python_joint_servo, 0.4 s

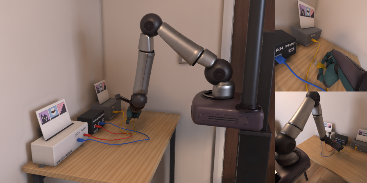R joints -7 56 -5 114 69 -41 14, 528 -107 39, 35 -7 -93, 22 -96 16, 3, tips 17 34 105, 18 60 107, 6 45 63, -10 43 56, -22 42 51. Torso joints 719. Base. Camera 8 1177 551, 33 -91 -24, -94 -33 -1
arm.servo_j([-0.115, 0.969, -0.089, 1.983, 1.206, -0.714, 0.243])
arm.gripper.move(0.003)
arm.move_thumb(0.017, 0.034, 0.105)
arm.move_index(0.018, 0.060, 0.107)
arm.move_middle(0.006, 0.045, 0.063)
arm.move_ring(-0.010, 0.043, 0.056)
arm.move_little(-0.022, 0.042, 0.051)
torso.move(0.719)
base.move(0.000, 0.000, 0.000)

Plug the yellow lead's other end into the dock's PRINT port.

arm.servo_j([-0.019, 0.971, 0.013, 1.729, 1.775, -0.677, -0.303])
arm.gripper.move(0.000)
arm.move_thumb(0.019, 0.046, 0.099)
arm.move_index(0.021, 0.048, 0.100)
arm.move_ring(-0.010, 0.043, 0.055)
arm.move_little(-0.021, 0.041, 0.051)
